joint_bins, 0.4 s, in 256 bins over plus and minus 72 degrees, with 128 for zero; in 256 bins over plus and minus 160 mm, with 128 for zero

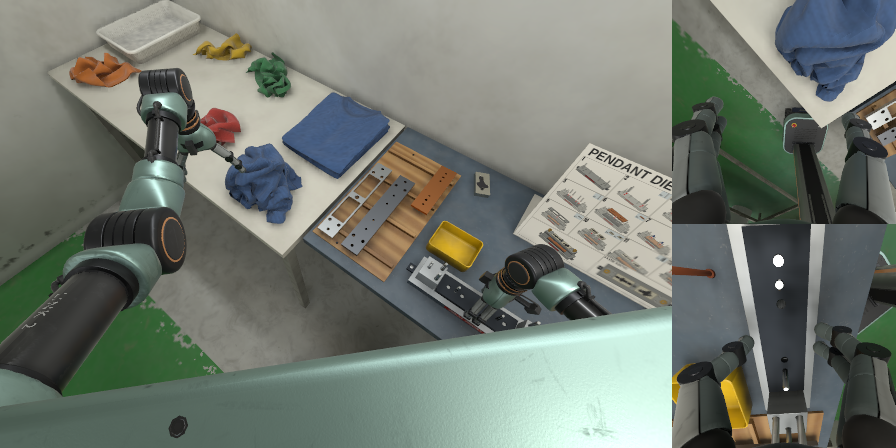R joints -30 43 110 39 -76 -120, 271 -399 56, -2 2 -100, -69 72 2, 67, tips 0 -43 145, 12 41 147, -12 41 147. L joints 51 0 48 0 -99 90, 657 237 218, 0 0 -100, 0 -100 0, 126, tips 0 75 145, 12 -74 147, -12 -74 147. Torso joints 863. Base. Camera 120 -10 807, 50 -7 -87, -14 -99 0

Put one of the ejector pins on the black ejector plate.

128 129 129 128 128 129 135 128 128 128 128 128 128 128 128 128 128 128 128 128 128 128 255 128 128 128 128 128 128 128 128 128 128 128 128 128
